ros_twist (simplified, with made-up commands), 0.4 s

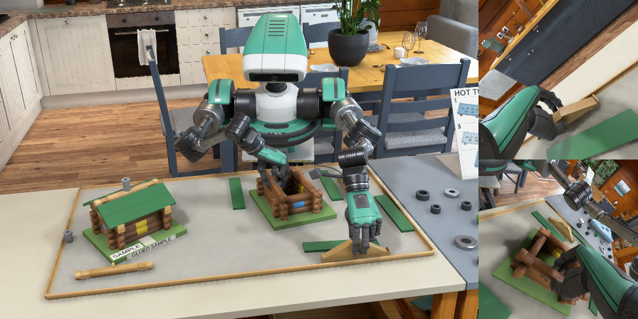R 569 4 918, 1 0 -100, -38 92 0, 15, tips 15 31 124, 24 61 125, 6 61 125, -10 43 56, -22 42 51. L 810 223 867, 0 1 -100, -98 -20 0, 22, tips 15 -28 125, 24 -66 125, 6 -66 126, -10 -40 66, -22 -39 60. Base. Camera 1920 70 1627, -90 -11 -42, -10 99 -4

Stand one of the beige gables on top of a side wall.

right_twist: {linear: {x: -0.001, y: 0.001, z: -0.022}, angular: {x: 0.00, y: 0.00, z: 0.02}}
right_gripper: {position: 0.000}
right_thumb: {thumb_x: 0.000, thumb_y: 0.000, thumb_z: 0.000}
right_index: {index_x: 0.000, index_y: 0.000, index_z: 0.000}
right_middle: {middle_x: 0.000, middle_y: 0.000, middle_z: 0.000}
right_ring: {ring_x: 0.000, ring_y: 0.000, ring_z: 0.000}
right_little: {little_x: 0.000, little_y: 0.000, little_z: 0.000}
left_twist: {linear: {x: -0.001, y: 0.000, z: -0.004}, angular: {x: 0.00, y: 0.00, z: 0.00}}
left_gripper: {position: 0.001}
left_thumb: {thumb_x: 0.000, thumb_y: -0.007, thumb_z: 0.000}
left_index: {index_x: 0.000, index_y: 0.011, index_z: 0.000}
left_middle: {middle_x: 0.000, middle_y: 0.011, middle_z: -0.002}
left_ring: {ring_x: 0.000, ring_y: 0.000, ring_z: 0.000}
left_little: {little_x: 0.000, little_y: 0.000, little_z: 0.000}
cmd_vel: {linear: {x: 0.000, y: 0.000}, angular: {z: 0.000}}
